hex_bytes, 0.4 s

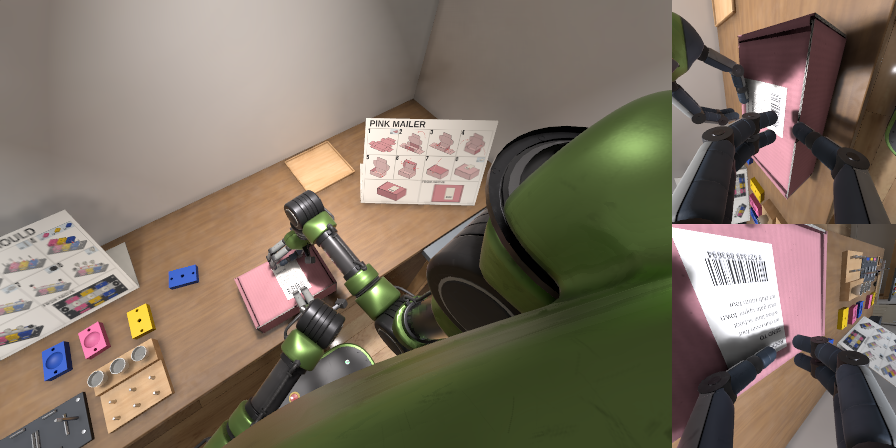R -167 795 324, -61 72 -33, -63 -69 -35, 18, tips 0 -17 145, 12 18 147, -12 18 147. L -89 793 213, -37 68 63, 35 73 -59, 17, tips 0 18 146, 12 -16 147, -12 -16 146. Base. Camera 902, 0 87 50, 100 0 0

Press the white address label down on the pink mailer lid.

800800800800800800B248007F08028008008008008008007E9A0E8B495E7F6806DEB800800800800800800800800800800800800
